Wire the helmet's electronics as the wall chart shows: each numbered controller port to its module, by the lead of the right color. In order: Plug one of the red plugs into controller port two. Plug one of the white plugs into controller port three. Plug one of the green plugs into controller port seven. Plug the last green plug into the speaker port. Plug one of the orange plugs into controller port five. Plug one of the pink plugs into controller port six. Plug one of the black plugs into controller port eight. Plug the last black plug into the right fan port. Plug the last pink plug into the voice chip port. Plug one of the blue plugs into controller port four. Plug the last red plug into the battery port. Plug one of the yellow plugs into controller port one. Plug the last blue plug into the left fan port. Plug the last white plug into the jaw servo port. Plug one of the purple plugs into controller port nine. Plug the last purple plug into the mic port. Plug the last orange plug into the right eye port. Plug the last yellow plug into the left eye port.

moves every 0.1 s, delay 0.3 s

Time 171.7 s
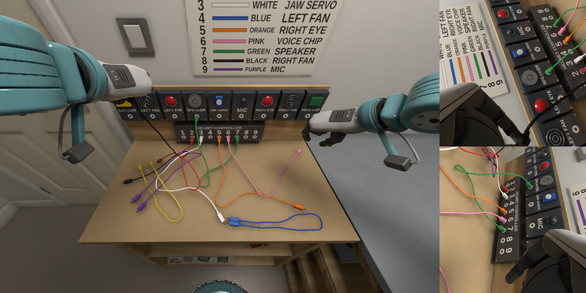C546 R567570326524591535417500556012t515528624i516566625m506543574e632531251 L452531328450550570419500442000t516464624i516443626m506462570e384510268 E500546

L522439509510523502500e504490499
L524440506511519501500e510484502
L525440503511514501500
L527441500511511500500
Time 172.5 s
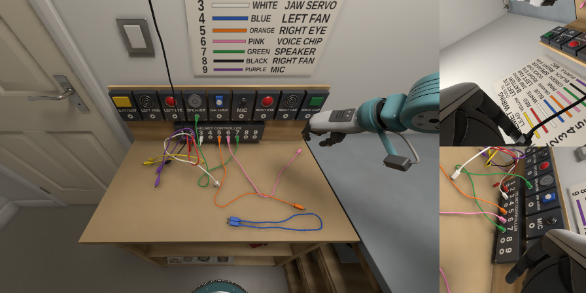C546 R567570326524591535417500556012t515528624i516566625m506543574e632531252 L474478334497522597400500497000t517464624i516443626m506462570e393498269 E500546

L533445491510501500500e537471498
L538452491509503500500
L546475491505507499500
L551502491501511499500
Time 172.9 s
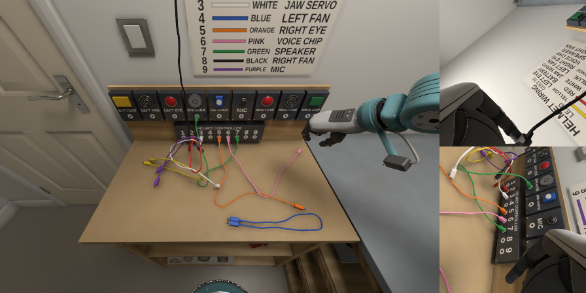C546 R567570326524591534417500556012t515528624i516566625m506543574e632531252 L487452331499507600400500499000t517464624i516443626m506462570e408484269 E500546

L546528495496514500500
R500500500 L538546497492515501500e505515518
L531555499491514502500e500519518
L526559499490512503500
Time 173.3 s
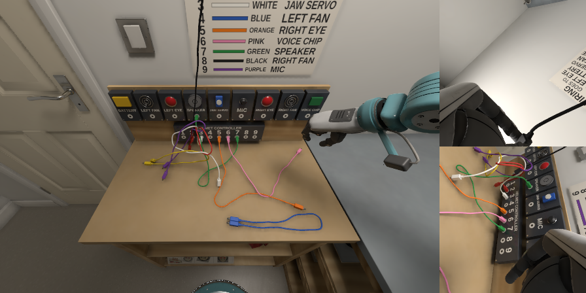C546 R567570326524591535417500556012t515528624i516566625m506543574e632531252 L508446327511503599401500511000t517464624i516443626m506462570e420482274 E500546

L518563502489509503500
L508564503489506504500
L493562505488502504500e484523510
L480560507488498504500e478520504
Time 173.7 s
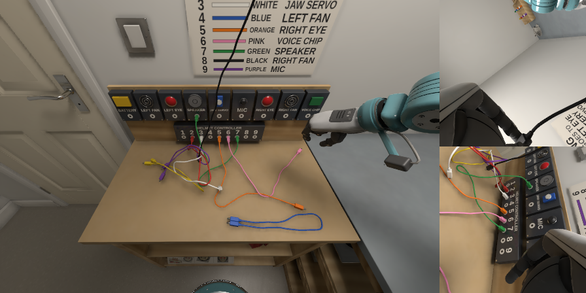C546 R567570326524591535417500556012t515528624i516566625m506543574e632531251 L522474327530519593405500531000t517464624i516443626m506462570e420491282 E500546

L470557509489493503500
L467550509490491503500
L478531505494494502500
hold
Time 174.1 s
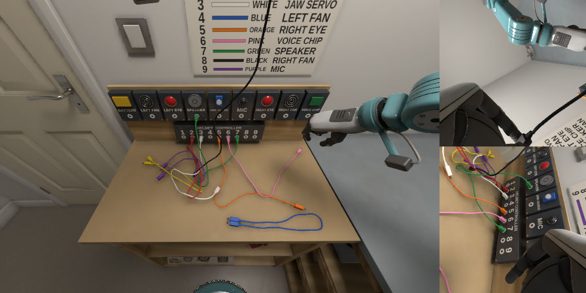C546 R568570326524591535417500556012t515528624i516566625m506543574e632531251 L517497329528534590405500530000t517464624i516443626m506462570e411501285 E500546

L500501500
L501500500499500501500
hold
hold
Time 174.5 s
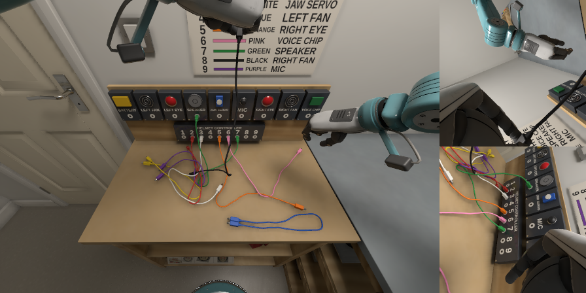C546 R568570326524591535417500556012t515528624i516566625m506543574e632531251 L509508331521541589403501523000t517464624i516443626m506462570e407504284 E500546

L500499500
hold
hold
hold
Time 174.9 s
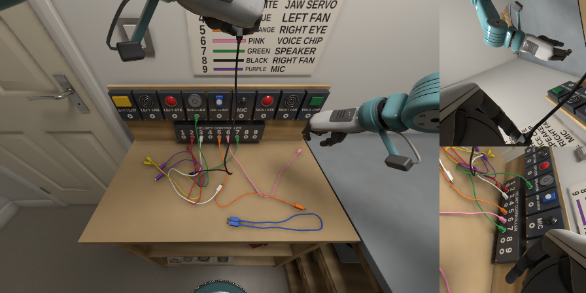C546 R568570326524591535417500556012t515528624i516566625m506543574e632531251 L509508331521542588403500523000t517464624i516443626m506462570e407504284 E500546

hold
hold
L497504501500499500500
L484521504496496501500
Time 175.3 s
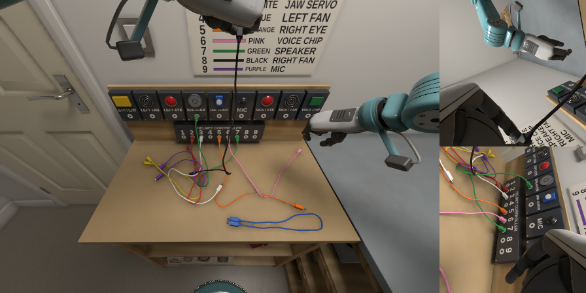C546 R568570326524591535417500556012t515528624i516566625m506543574e632531251 L509508331521542589403500523000t517464624i516443626m506462570e407504284 E500546

L469541508492492501500
L462552511490490501500e476520493
L465554511489489501500e479521494
Re500497499 L475557510489490501500e486524500
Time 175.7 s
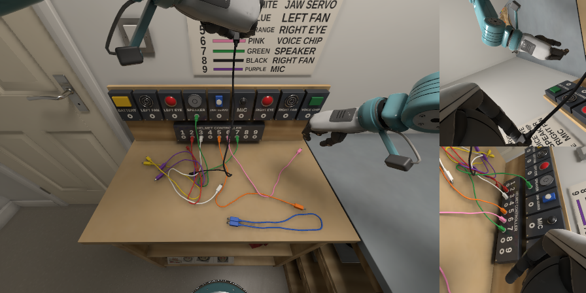C546 R567570326524591535417500556012t515528624i516566625m506543574e632531251 L504514332517545588402500519000t517464624i516443626m506462570e402508283 E500546

L487561511489491501500e496527506
L504562511489493501500e509526514
L519561510490495501500e524525521
L532556510491496501500e533525524
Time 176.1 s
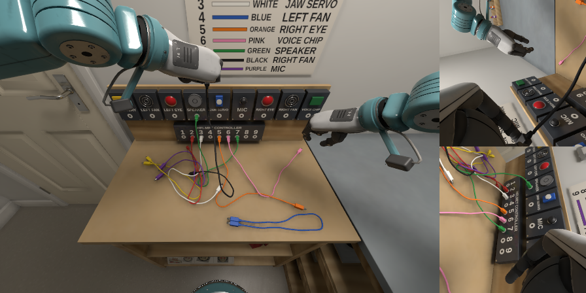C546 R568570326524591535417500556012t515528624i516566625m506543574e632530251 L491539336504558581400501504000t517464624i516443626m506462570e396519283 E500546

L539553508492498500500e540526524
L543551507493498499500e543527521
L544550508493499499500
L544550509493499500500
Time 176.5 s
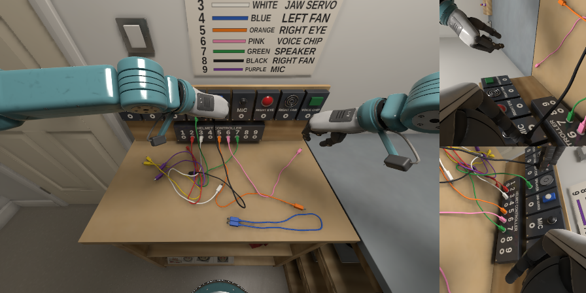C546 R568570326524591535417500556012t515528624i516566625m506543574e632531251 L500565340497570572400500496000t517464624i516443626m506462570e409530292 E500546

L542550511493499500500
L537547515495499499500
L529541519496499499500
L516529519
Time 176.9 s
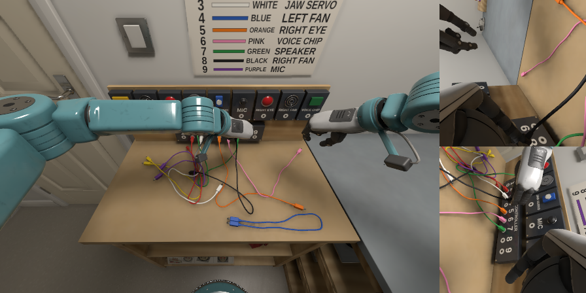C546 R568570326524591535417500556012t515528624i516566625m506543574e632530251 L520590344496578562400499494000t517464624i516443626m506462570e428542298 E500546

L506515516
L500505510
L500501504
L500500501
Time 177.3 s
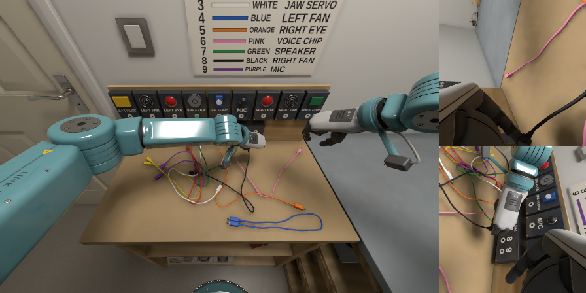C546 R567570326524591534417500556012t515528624i516566625m506543574e632530251 L528603351495581559400500493000t517464624i516443626m506462570e440549298 E500546

hold
L500500500
L500503498500502500500
L500507497500504500500
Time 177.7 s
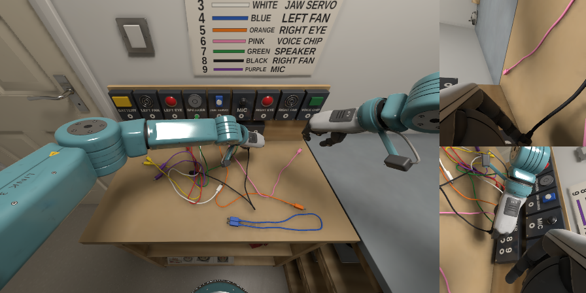C546 R568570326524591535417500556012t515528624i516566625m506543574e632530251 L528603353496580559400500493000t517464624i516443626m506462570e440549298 E500546

L499513495499505500500
L499518494499506500500e498504499
L499520494
L500518496500502500500
L500513497
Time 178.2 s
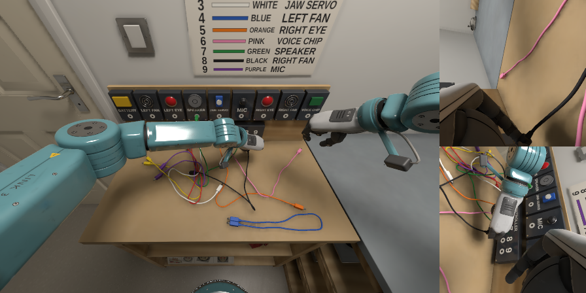C546 R568570326524591535417500556012t515528624i516566625m506543574e632530251 L528608351499581559400500499000t517464624i516443626m506462570e439551298 E500546

L500508498
L500504499
hold
hold
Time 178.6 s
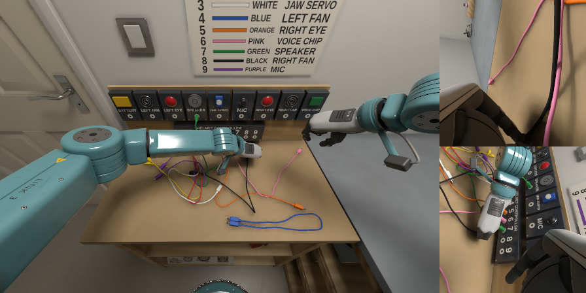C546 R568570326524591535417500556012t515528624i516566625m506543574e632531251 L528614349501581559400500502000t517464624i516443626m506462570e439554297 E500546

Lt502479492i504522491m500501501
Lt500493498i501508498
Lt500501500i500499500m500500499
Lt500501500m500499499
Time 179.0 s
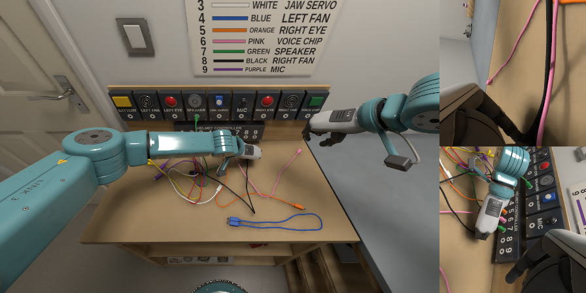C546 R568570326524591535417500556012t515528624i516566625m506543574e632531251 L528615349501581559400500502000t517464624i516443626m506462570e439555297 E500546

Lt500502499i500499499
Li500498500
Lt500505500i499494500m500499501
Lt499506501i499493500m500498501
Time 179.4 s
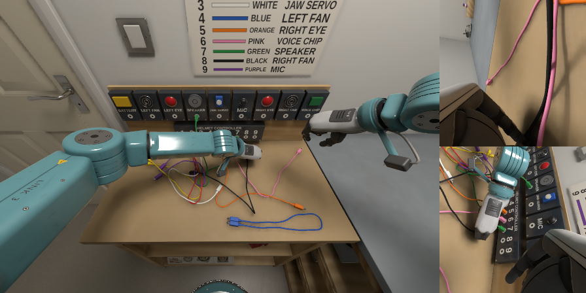C546 R568570326524591535417500556012t515528624i516566625m506543574e632531251 L528615349501581559400500502000t516466624i516441626m506462570e439555297 E500546

Lt499504501i499495500m500496503
Li500498500
Lm500497502
hold
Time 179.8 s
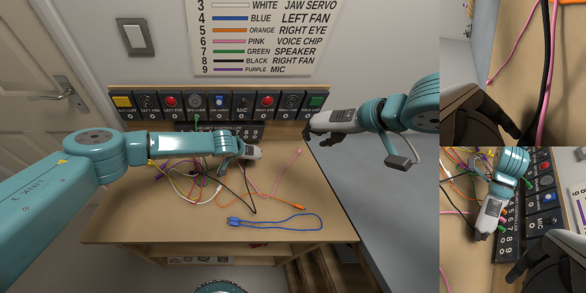C546 R568570326524591535417500556012t515528624i516566625m506543574e632530251 L528615349501581559400500502008t516471624i515435626m506461571e439555297 E500546

Lm500499501
Lm500499501
hold
L500501500
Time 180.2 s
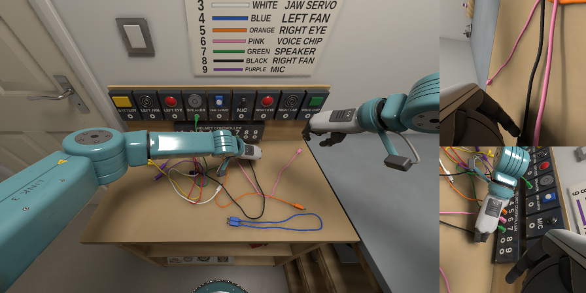C546 R568570326524591535417500556012t515528624i516566625m506543574e632530251 L528615349501581559400500502011t515472625i515434626m506457573e439555297 E500546

L500501500500499500500
L500501500
L500501499500498500500
L500502499
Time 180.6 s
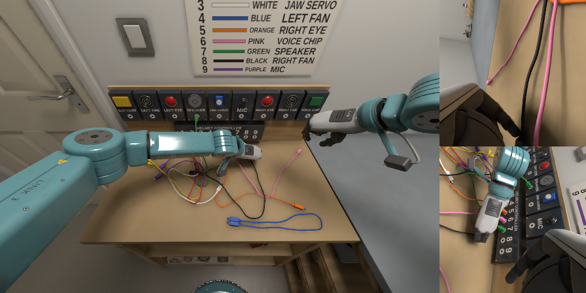C546 R568570326524591535417500556012t515528624i516566625m506543574e632530251 L528615349501581559400500502011t515472625i515434626m506457574e440555297 E500546

L500502500500498500500
hold
hold
Lt500497500i500504500
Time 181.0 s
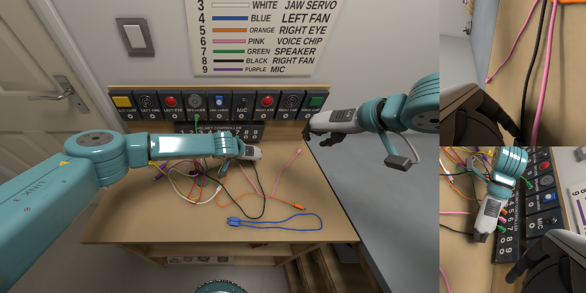C546 R568570326524591535417500556012t515528624i516566625m506543574e632531251 L528616349499581559400500499011t515472625i515434626m506457574e440556297 E500546

Lt500495500i500506500
Lt500495500i500507500
Lt500495500i501508500
Lt500495500i501508500
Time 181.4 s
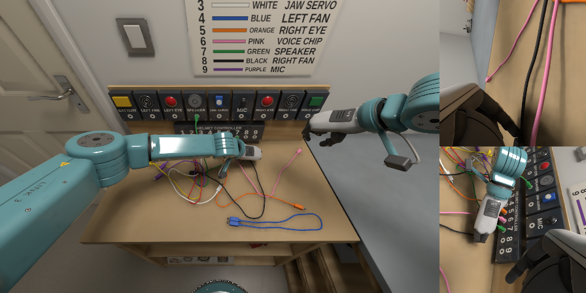C546 R568570326524591535417500556012t515528624i516566625m506543574e632531251 L528616349499581559400500498010t515470625i515435626m506457574e440556297 E500546

L499501500t500495500i501509499
Lt500499499i501506498
Lt501489496i502515495m500500499
Lt503478491i505523489m500500497
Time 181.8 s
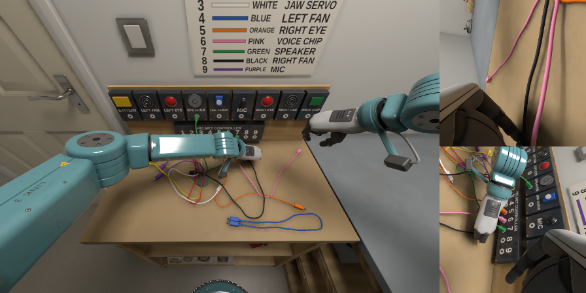C546 R568570326524591535417500556012t515528624i516566625m506543574e632531251 L528616349499581559400500498001t515465625i516442627m506457574e440556297 E500546

Lt503471487i506530484
Li506529485m500500497
Lt504472488m500500497
Lt504479490i504520489m500500497
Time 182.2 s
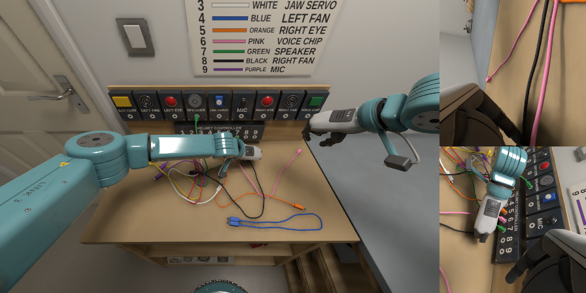C546 R568570326524591535417500556012t515528624i516566625m506543574e632531251 L528616349499581559400500498000t515464624i516446626m506456572e440556297 E500546

Lm500500497
Lt505505502i499493503m500500506
Li499496503m500505500
Lt505504502m500505500
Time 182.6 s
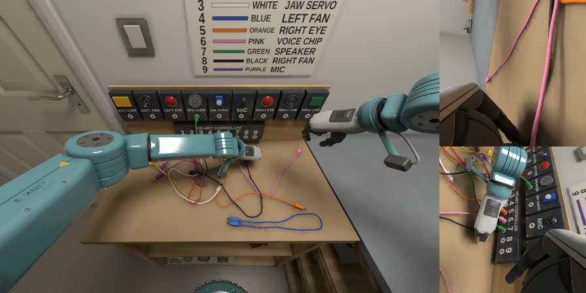C546 R568570326524591535417500556012t515528624i516566625m506543574e632531251 L528616349499581559400500498000t510458622i518455622m506456568e440556297 E500546

Lm500505499
Lm500503502
Lm500503503
hold
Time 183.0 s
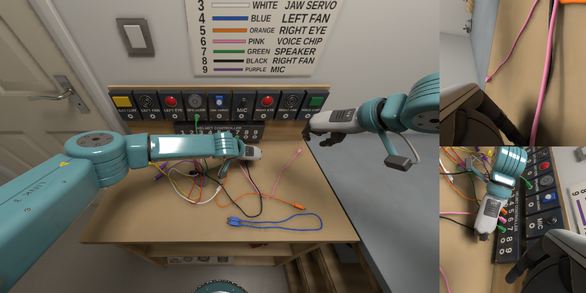C546 R568570326524591535417500556012t515528624i516566625m506543574e632531251 L528616349499581559400500498000t512464624i518453624m506461569e440556297 E500546

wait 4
Lt502502500i498485501m500493503
Lt502507500i496475501
Li497475500m500495503
L501500500i498482499m500498500
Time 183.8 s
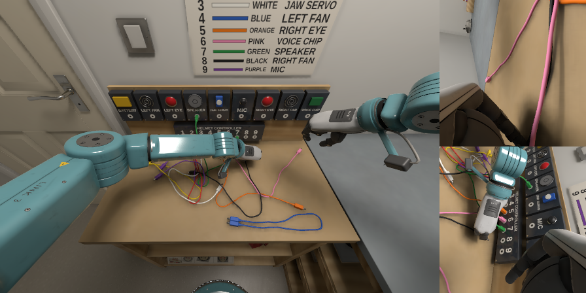C546 R568570326524591535417500556012t515528624i516566625m506543574e632531251 L528616349499581559400500498000t513465624i517453624m506464573e440556297 E500546

Lt501503500i500498500
Lt501502500i500506501m500499499
Lt501502500i501508501
hold
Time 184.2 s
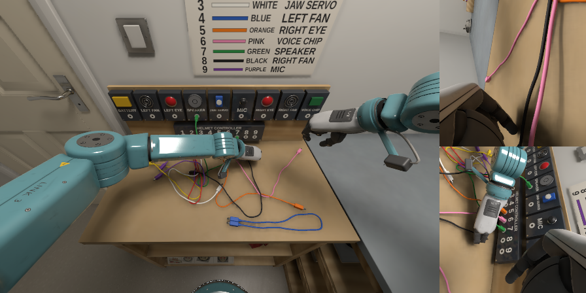C546 R568570326524591535417500556012t515528624i516566625m506543574e632530251 L528616349499581559400500498014t514471624i514426624m506458575e440556297 E500546

hold
Lt501500500
Lt501494499i501506499m500499498
Lt501493499m500500497
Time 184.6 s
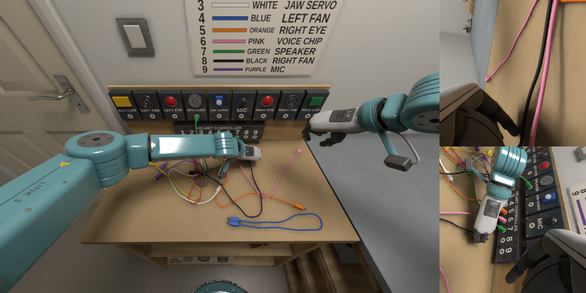C546 R568570326524591535417500556012t515528624i516566625m506543574e632530251 L528616349499581559400500498012t515472624i515434625m506457575e440556297 E500546

Li500506499m500500497
Li500502499m500500497
Lt499506501i499496501m500500502
Lt499507501m500500502
L500499500t499508501i499496501m500500502
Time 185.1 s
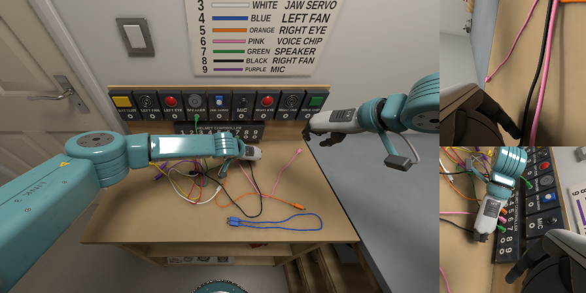C546 R568570326524591535417500556012t515528624i516566625m506543574e632530251 L528616349499581559400500498003t516466623i516440624m506457571e440556297 E500546

Lt500503501m500500502
L500497500t500500501i500499500
L500492500t500498500
L500484500
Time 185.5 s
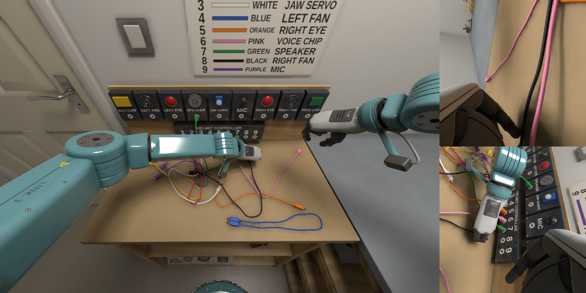C546 R568570326524591535417500556012t515528624i516566625m506543574e632530251 L528616349499581559400500498012t515473624i515436625m506457573e440556297 E500546

L500476500
L500476500
L500482501
L500491500
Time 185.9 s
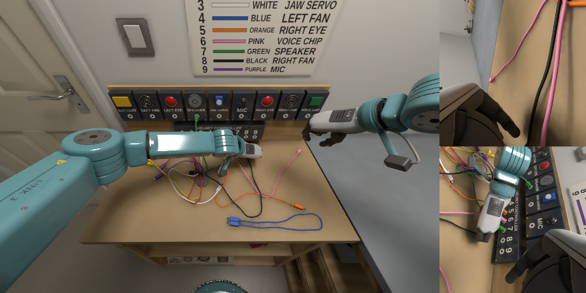C546 R568570326524591535417500556012t515528624i516566625m506543574e632530251 L528611349499581559400500498011t515472625i515435625m506457575e439553298 E500546

L500496500
hold
hold
hold
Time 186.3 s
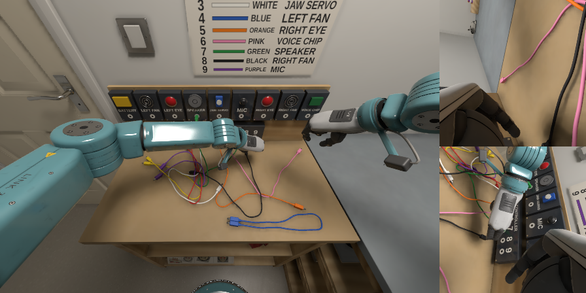C546 R568570326524591535417500556012t515528624i516566625m506543574e632531251 L528604349499581559400500498011t515472624i515435625m506457575e438550298 E500546

L500508512500498500500
L500515523500496500500
L500517518
L500515506e506505499
